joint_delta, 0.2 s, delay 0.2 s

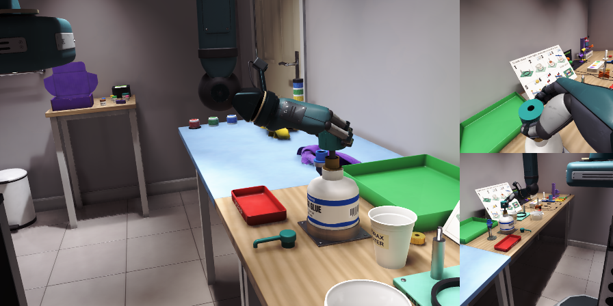R joints 10 65 117 -65 67, 615 -64 204, 69 44 -57, 53 -85 0, 44, tips 16 15 124, 21 74 125, 4 74 125. Torso joints 875. Base. Camera 266 -808 414, 19 94 -28, 97 -21 -7

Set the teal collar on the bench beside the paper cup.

R547380593527499486t501521496i499485497m500492498 B500500500
